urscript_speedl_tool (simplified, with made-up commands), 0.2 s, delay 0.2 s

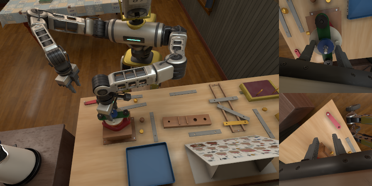R -359 608 471, 0 100 0, 29 0 96, 36. L -152 616 323, 0 100 0, -25 0 -97, 54. Base. Camera 827, -4 82 57, 100 4 0

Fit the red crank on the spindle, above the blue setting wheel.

right: speedl(in_tool([-0.032, 0.060, 0.171, 0.00, 0.00, -0.67]), a=5)
right: rq_move(164)
left: speedl(in_tool([0.152, -0.111, -0.051, 0.00, 0.00, 0.00]), a=5)
left: rq_move(131)
set_base([0.000, 0.000, 0.00])
